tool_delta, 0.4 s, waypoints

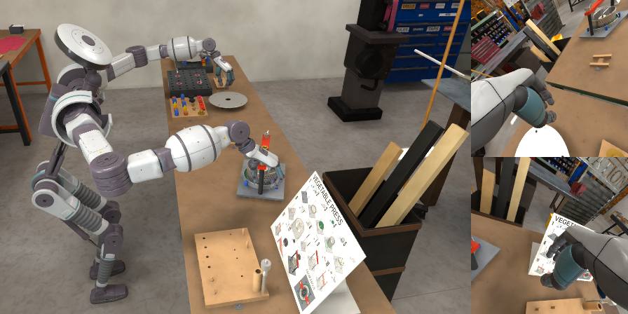R 137 879 1200, 1 100 3, 99 0 -17, 45, tips 21 25 154, 30 90 155, 5 91 155. L -48 914 2262, 0 100 1, -89 0 45, 16, tips 21 -40 153, 30 -76 155, 6 -76 155. Base. Camera 1107, 1 54 84, 100 -3 0

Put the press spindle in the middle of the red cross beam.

R334520502501498484501t500500500i500500500m500500500 L500500500t500500500i500500500m500499499 B500500500
